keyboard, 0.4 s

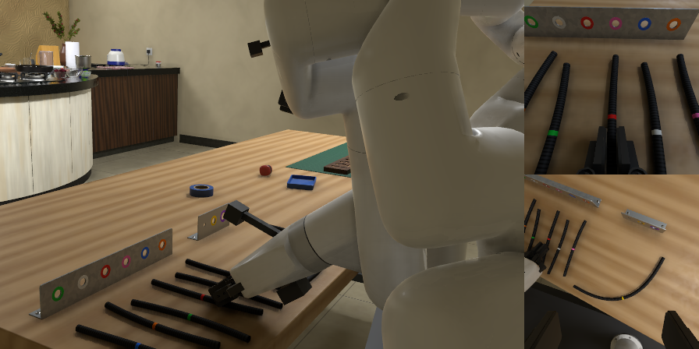R 56 112 1063, -25 95 -20, 7 23 97, 89. L -34 365 767, -71 61 34, 43 0 90, 9. Camera 1214, 1 23 97, 100 -5 0

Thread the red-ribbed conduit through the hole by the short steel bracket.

L> r11 w1 x9
